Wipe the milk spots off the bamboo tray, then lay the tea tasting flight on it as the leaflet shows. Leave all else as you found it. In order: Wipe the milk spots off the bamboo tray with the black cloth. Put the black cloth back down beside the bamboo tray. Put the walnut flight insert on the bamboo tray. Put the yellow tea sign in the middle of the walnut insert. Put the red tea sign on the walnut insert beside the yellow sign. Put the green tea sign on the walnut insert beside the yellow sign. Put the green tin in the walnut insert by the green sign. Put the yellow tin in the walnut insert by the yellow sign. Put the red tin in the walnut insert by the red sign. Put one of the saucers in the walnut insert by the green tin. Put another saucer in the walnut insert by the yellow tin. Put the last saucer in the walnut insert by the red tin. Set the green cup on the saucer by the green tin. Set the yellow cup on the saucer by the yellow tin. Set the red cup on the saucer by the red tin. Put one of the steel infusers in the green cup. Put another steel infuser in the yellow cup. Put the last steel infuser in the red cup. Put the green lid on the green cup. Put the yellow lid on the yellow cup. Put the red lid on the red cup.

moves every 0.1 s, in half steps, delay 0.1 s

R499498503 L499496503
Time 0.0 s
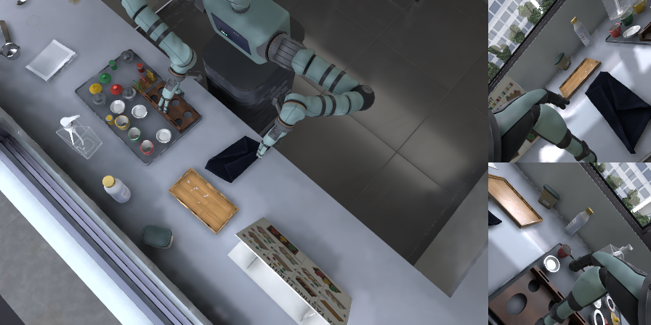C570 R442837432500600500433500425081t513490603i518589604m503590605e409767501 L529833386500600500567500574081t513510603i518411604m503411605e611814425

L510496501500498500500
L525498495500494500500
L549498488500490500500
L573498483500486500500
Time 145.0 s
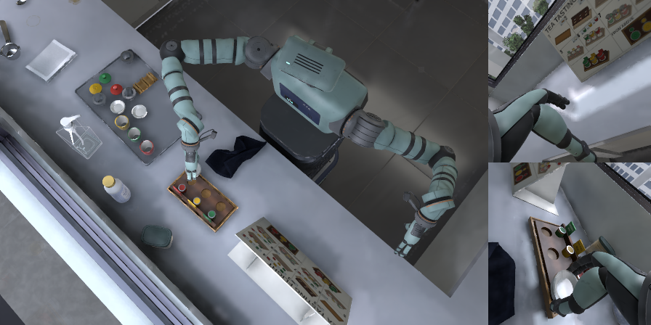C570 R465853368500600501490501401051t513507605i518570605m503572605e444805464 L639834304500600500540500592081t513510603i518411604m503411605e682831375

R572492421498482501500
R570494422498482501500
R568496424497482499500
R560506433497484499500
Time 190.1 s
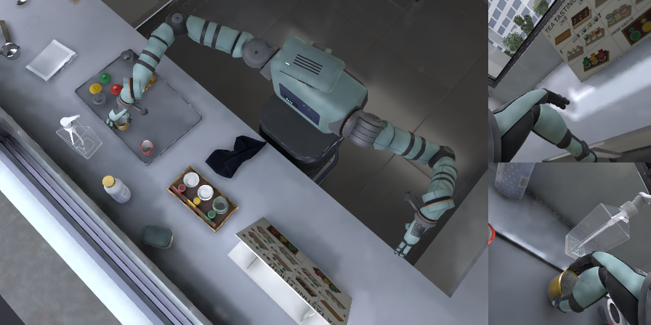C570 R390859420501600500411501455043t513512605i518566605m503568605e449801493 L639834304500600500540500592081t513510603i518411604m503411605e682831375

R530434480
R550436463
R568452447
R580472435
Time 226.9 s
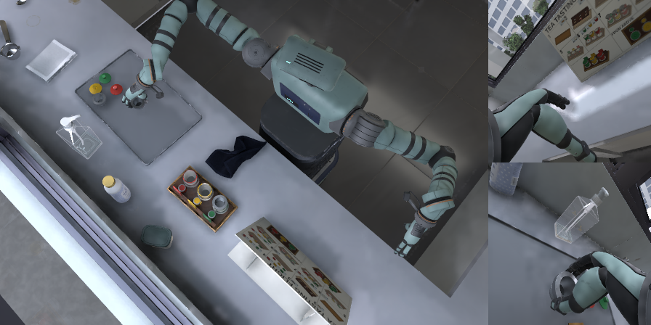C570 R405849436500600500404500472046t512509605i517567606m503569605e458791509 L639834304500600500540500592081t513510603i518411604m503411605e682831375

R565486418500498500500t502512499i500493499m500495499
R566484420
R564486421
R564486421
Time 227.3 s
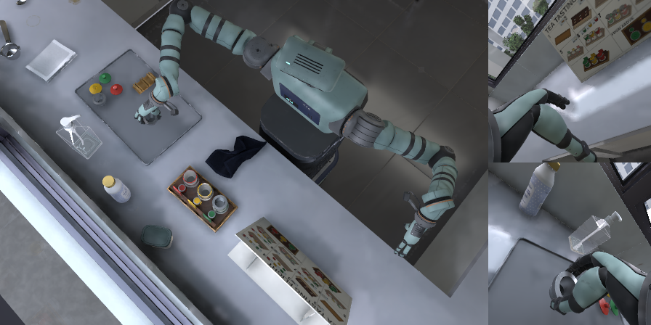C570 R420847418500600500404500471046t513509605i518567606m503569605e452794497 L639834304500600500540500592081t513510603i518411604m503411605e682831375

R566486420
R563484419
R563484419
R566486420
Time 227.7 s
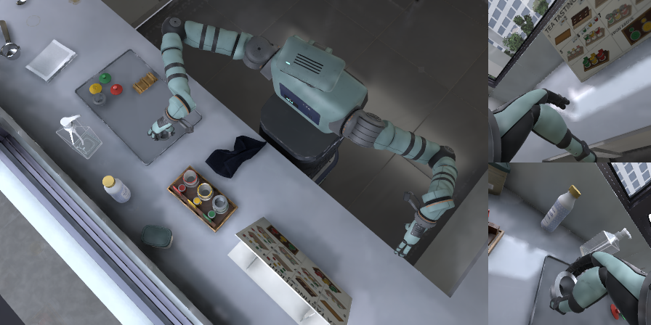C570 R435843398500600500404500471046t514509605i518567606m503569605e446796479 L639834304500600500540500592081t513510603i518411604m503411605e682831375

R565486423
R565486423t499512498
R564484421
R564484421
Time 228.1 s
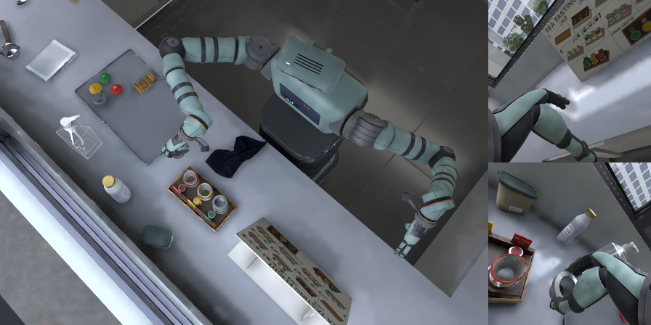C570 R450841380500600501404500471046t514509605i518567606m503569605e446794457 L639834304500600500540500592081t513510603i518411604m503411605e682831375

R564484421498498501500
R563486422
R562490425
R553500437497500499500
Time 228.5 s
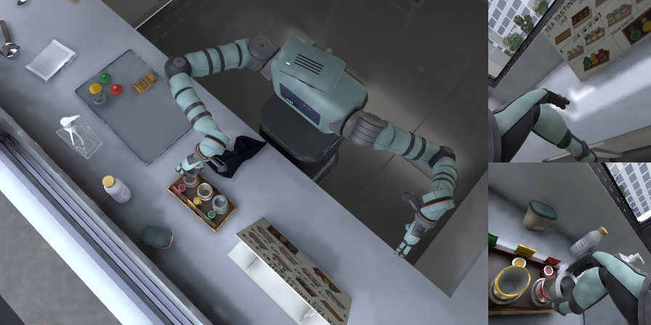C570 R462838364500600501404500471046t513509604i518567605m503569605e453791436 L639834304500600500540500592081t513510603i518411604m503411605e682831375

R541512452
R521520473
R509520492
hold
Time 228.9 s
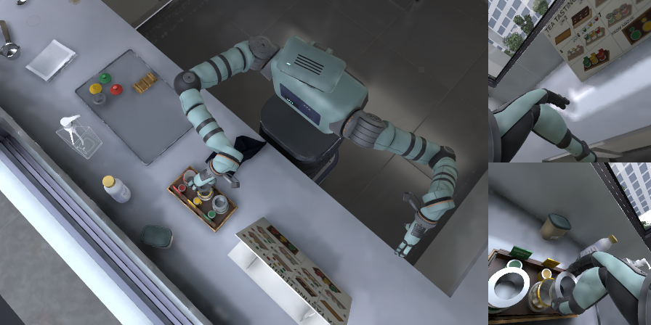C570 R473841350500600500404500471046t512509604i518567605m503569605e460792424 L639834304500600500540500592081t513510603i518411604m503411605e682831375

R499502503
R499498503
hold
hold
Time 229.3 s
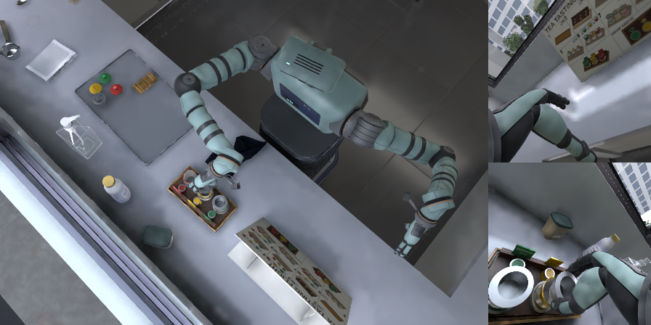C570 R473843350500600500404500471046t512509604i518567605m503569605e461793423 L639834304500600500540500592081t513510603i518411604m503411605e682831375

hold
hold
Rt501512499
R499496505
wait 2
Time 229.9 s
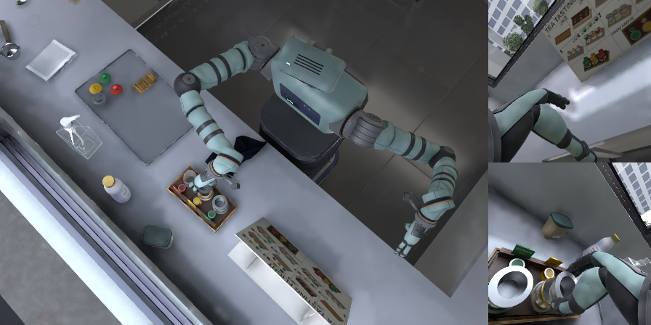C570 R473842350500600500404500471046t513509604i518567605m503569605e460793424 L639834304500600500540500592081t513510603i518411604m503411605e682831375

hold
R499500503
R496502500
R495504499
R498506501
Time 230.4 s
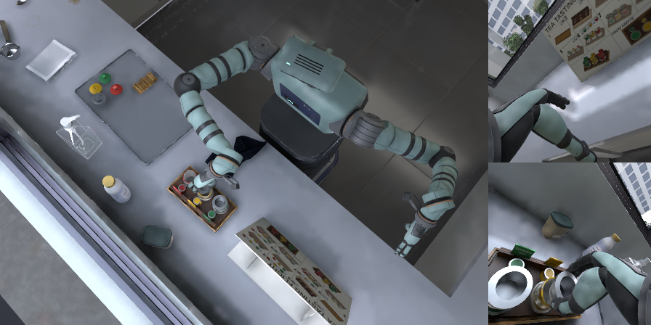C570 R472843350500600500404500471046t513509604i518567605m503569605e460793424 L639834304500600500540500592081t513510603i518411604m503411605e682831375

R499508503
R499508503
R499508503
R499508503
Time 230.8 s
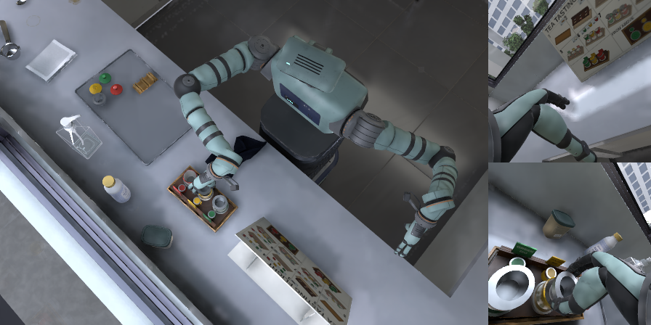C570 R472846350500600500404500471046t513509604i518567605m503569605e460795423 L639834304500600500540500592081t513510603i518411604m503411605e682831375

R499508503
R500508504
R500508504
R499508503e500516496
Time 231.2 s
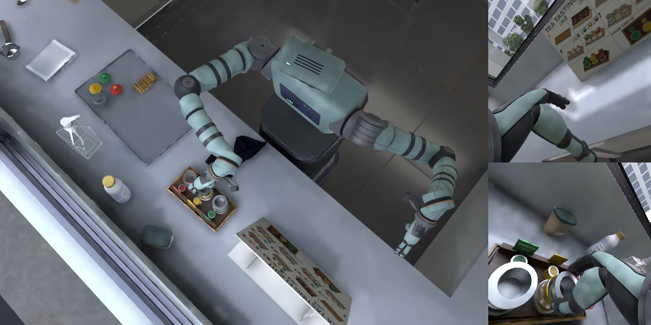C570 R472848350500600500404500471046t513509604i518567605m503569605e460796423 L639834304500600500540500592081t513510603i518411604m503411605e682831375

R501508502
R501510502
R499508503
R499504503
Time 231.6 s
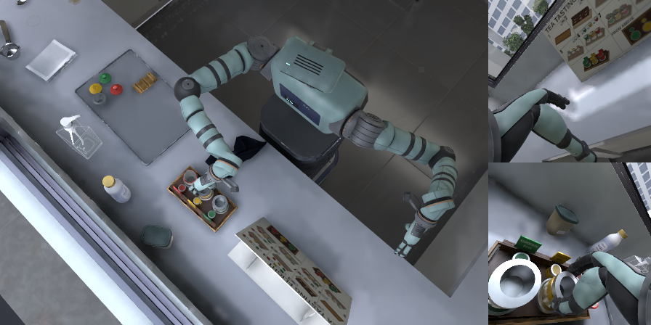C570 R472851350500600500404500471046t513509604i518566605m503569605e460799423 L639834304500600500540500592081t513510603i518411604m503411605e682831375

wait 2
R499500503t501511499i500494499m501496499
Rt500505500i500497500m500498500
R499498503t500499500i500501500m500501500
R499494503
R500484504t500499500i500502500m500502500
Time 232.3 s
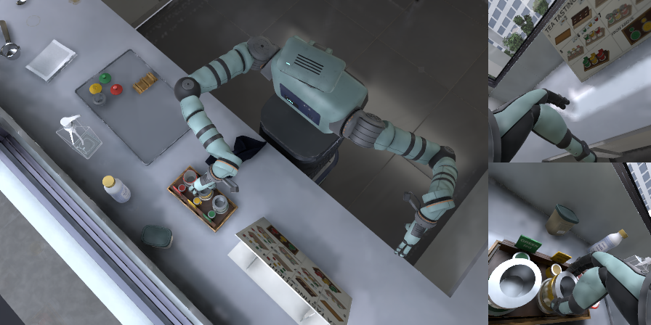C570 R472851350500600500404500471047t513508604i518567605m503569605e460799423 L639834304500600500540500592081t513510603i518411604m503411605e682831375

R500472504t500498500i500502500m500502500
R499464505t500496500i500504500m500504500
R493462511t500491500i500511500m500509500
R473472528i500511500
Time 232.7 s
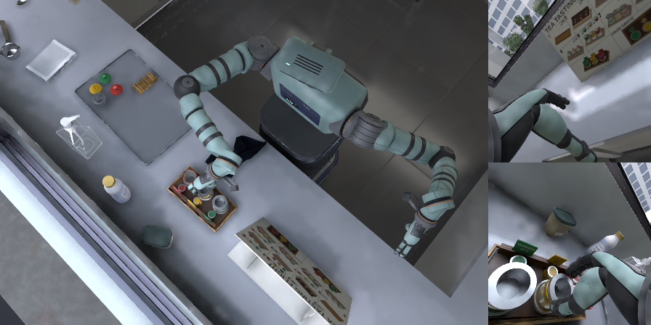C570 R472847350500600500404500471051t513507604i518569605m503571605e460796424 L639834304500600500540500592081t513510603i518411604m503411605e682831375

R452486548
R435496563
R424500572t500501500i500499500m501500500
R422500575e464518583
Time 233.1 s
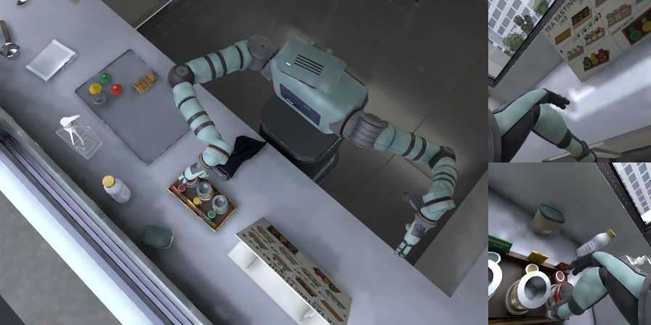C570 R462843359500600499404500471069t513498604i518580606m503580605e453794435 L639834304500600500540500592081t513510603i518411604m503411605e682831375

R424500574
R424502574
R424502574
R422500573
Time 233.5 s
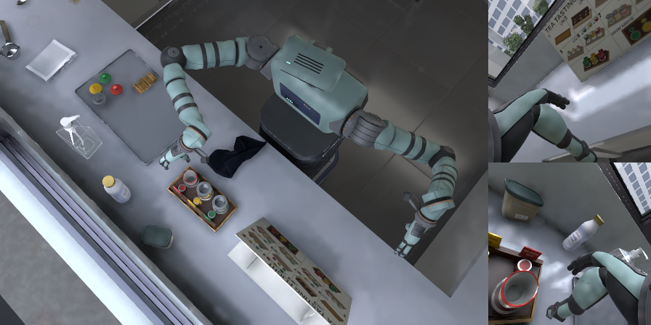C570 R447844373500600499404500471067t513499604i518579606m504579605e446797454 L639834304500600500540500592081t513510603i518411604m503411605e682831375

R422502573
R422502575
R422500575
R424500574
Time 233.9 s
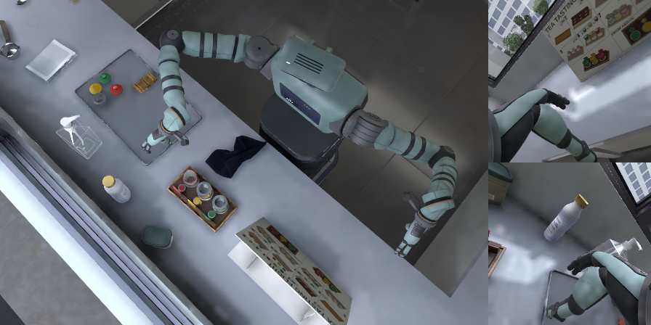C570 R428845391500600500404500471067t513500604i518579606m504579605e445799473 L639834304500600500540500592081t513510603i518411604m503411605e682831375

R424500574
R424500574
R424502574
R422502573
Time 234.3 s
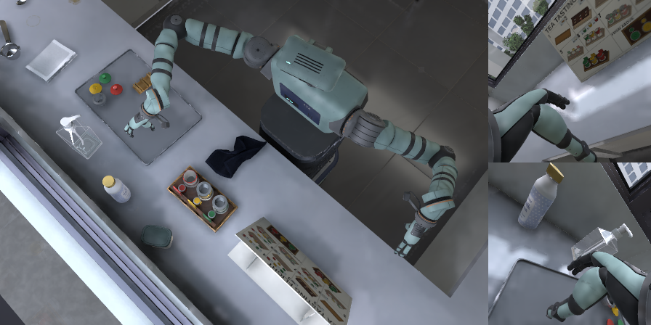C570 R411845407500600500404500471067t513500604i518579606m504579605e447798488 L639834304500600500540500592081t513510603i518411604m503411605e682831375

R422500573501502502500
R424500574
R424500574
R425500573
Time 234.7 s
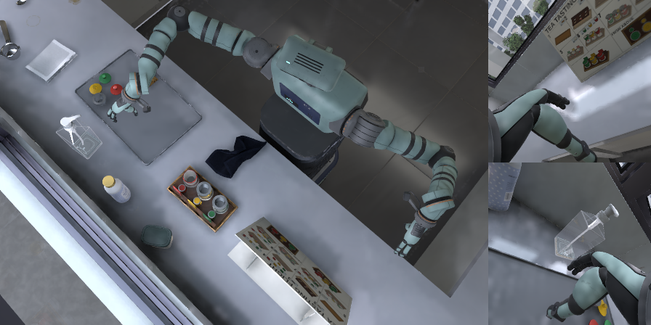C570 R396846420500600500404500471067t513500604i518579606m504579605e450797496 L639834304500600500540500592081t513510603i518411604m503411605e682831375

R425500573
R425500573
R426502571
R435502563
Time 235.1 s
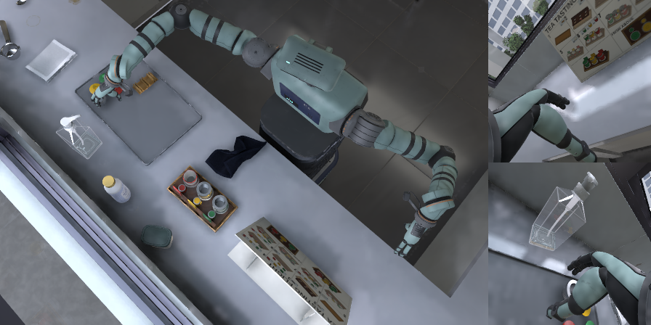C570 R376847439500600500404500471067t513500604i518579606m504579605e451798498 L639834304500600500540500592081t513510603i518411604m503411605e682831375

R446500554
R462498537
R477498523
R490498511
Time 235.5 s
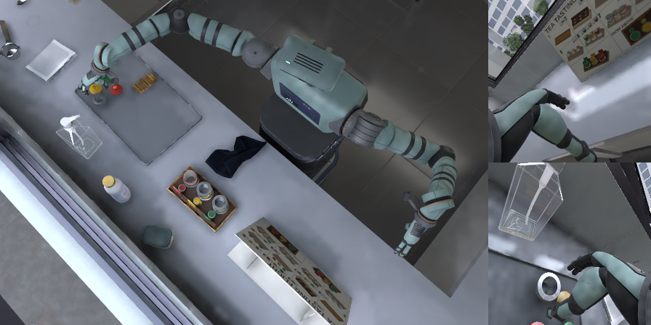C570 R364848450500600500404500471067t513500604i518579606m504579605e449801496 L638833304500600500540500592081t513510603i518411604m503411605e682831375

hold
R503496501
hold
hold
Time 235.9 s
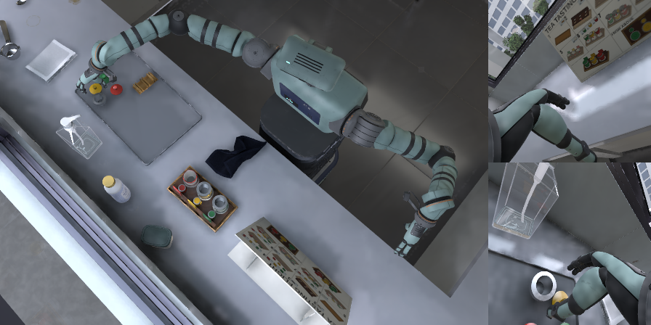C570 R363848451500600500404500471067t513500604i518579606m504579605e449802495 L639834304500600500540500592081t513510603i518411604m503411605e682831375

hold
hold
R503496498
hold
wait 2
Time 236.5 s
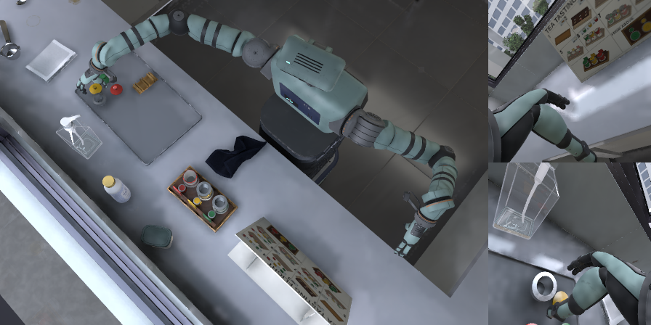C570 R363848451500600500404500472067t513500604i518579606m504579605e449802495 L639834304500600500540500592081t513510603i518411604m503411605e682831375

R503504493e495496491
R502514485
R502526480
R504536479499500498500
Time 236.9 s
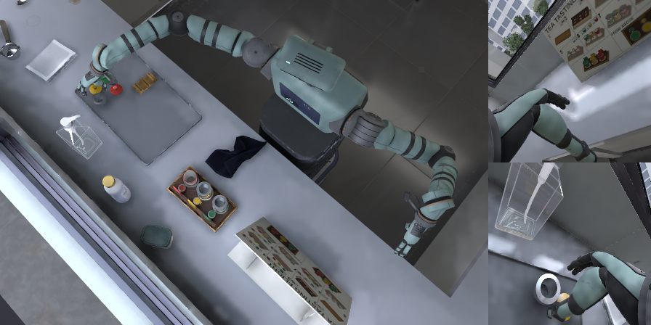C570 R363850449500600500404500472067t513500604i518579606m504579605e449802494 L639834304500600500540500592081t513510603i518411604m503411605e682831375

R502538485
R501534495t500504500i500498500m500497500
R502526499t500505500i500496500m500495500
R503516501i500496500
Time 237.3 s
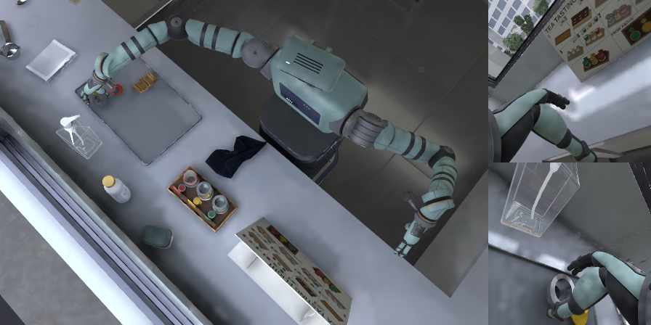C570 R363858446501600500404500471066t513500604i518578606m504579605e448805492 L638834304500600500540500592081t513510603i518411604m503411605e682831375

R503506501t500504500i500499500m500499500
Rt500509500i500496500m500498500
Rt500501500i500499500
R501496502t500502500i500498500m500497500
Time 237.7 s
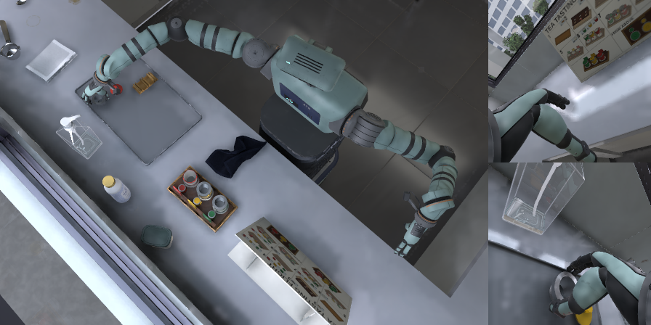C570 R363860446500600500404500471057t513506604i518575606m504575605e448806491 L639834304500600500540500592081t513510603i518411604m503411605e682831375

Rt500505500i500494500m500493500
Rt500505500i500490500m500490500
Rt499500500i500494500m500495500
Rt500501500i500501500m499500500
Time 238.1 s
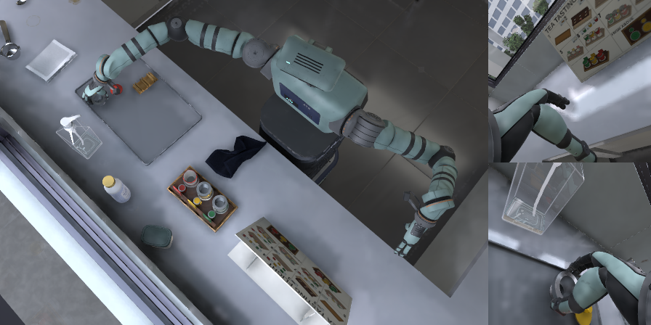C570 R363860446500600500404500471048t513508604i518568606m504570606e448806491 L639834304500600500540500592081t513510603i518411604m503411605e682831375

Rt500507500i500500499m500500499
Rt501513499i500497499m500499499
Rt501513499i499493499m500496499
hold
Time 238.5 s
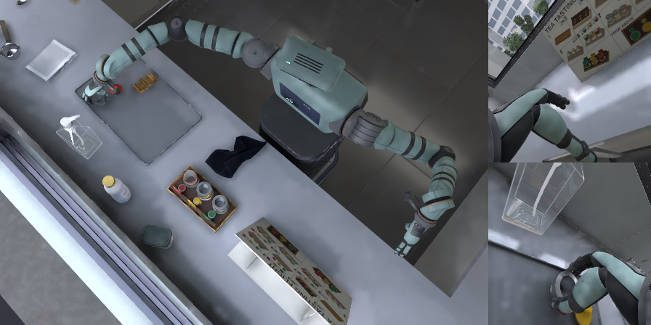C570 R363860446500600500404500471047t513510604i518569605m503571605e448806491 L639834304500600500540500592081t513510603i518411604m503411605e682831375

Rt500511499i499492500m500494500
hold
hold
R503482501
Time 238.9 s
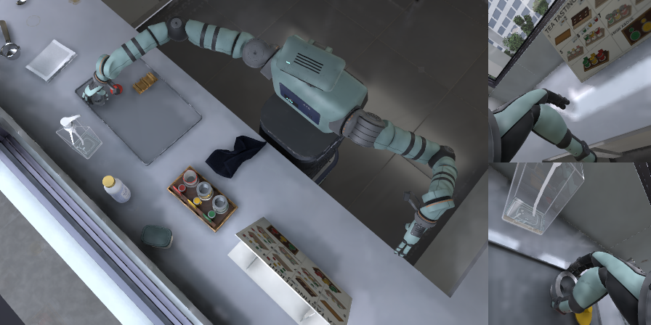C570 R363860446500600500404500471046t513510604i517568605m503570606e448806491 L639834304500600500540500592081t513510603i518411604m503411605e682831375

R508464498
R526454482
R547452462
R564462447
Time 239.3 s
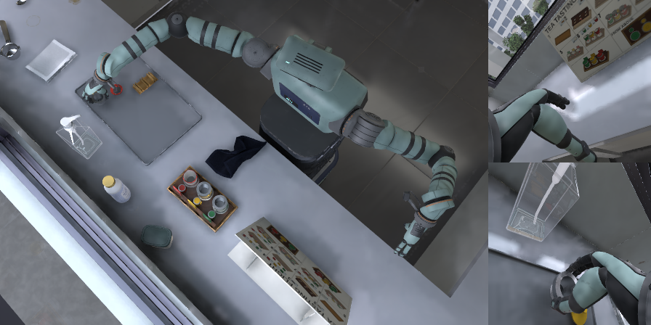C570 R365855444500600500404500471046t513510604i517568606m503570606e448803493 L638833304500600500540500592081t513510603i518411604m503411605e682831375

R573476439
R577482434
R579484433
R579486433
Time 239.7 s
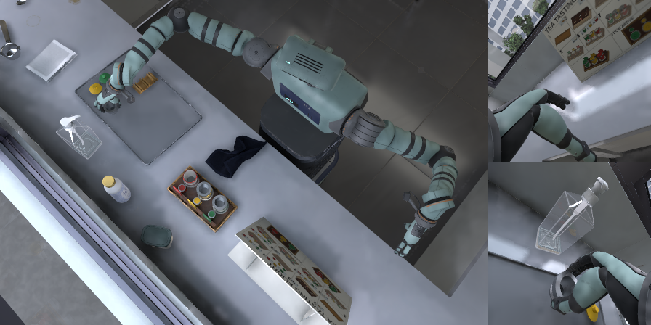C570 R382849429500600500404500472046t513510604i517568606m503570606e450799496 L639834304500600500540500592081t513510603i518411604m503411605e682831375

R579486433
R579484433
R579484433502498499500e489494467
R578486436
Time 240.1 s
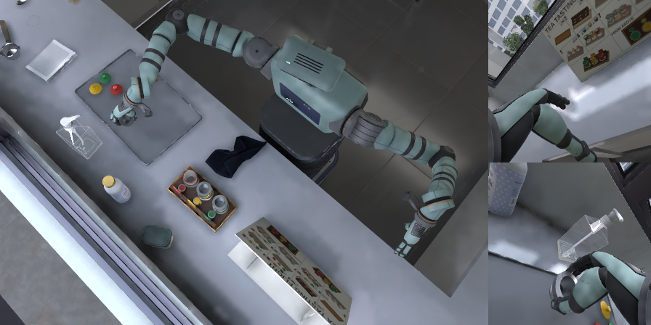C570 R399846414500600500404500472046t513510604i517568606m503570606e449798493 L639834304500600500540500592081t513510603i518411604m503411605e682831375

R578486436
R577486434
R577484434
R577486434
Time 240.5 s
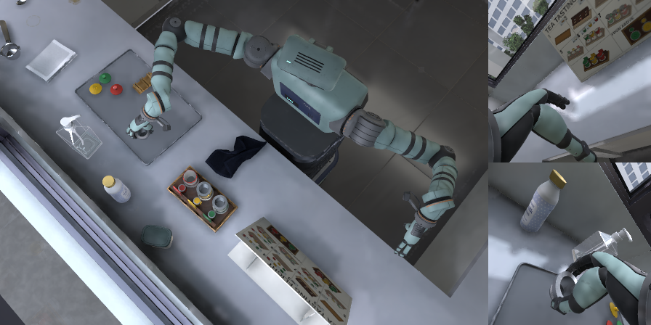C570 R414844402500600501404500471046t513510604i517568606m503570606e446798483 L639834304500600500540500592081t513510603i518411604m503411605e682831375

R577486434
R578484436
R578484436
R578484436
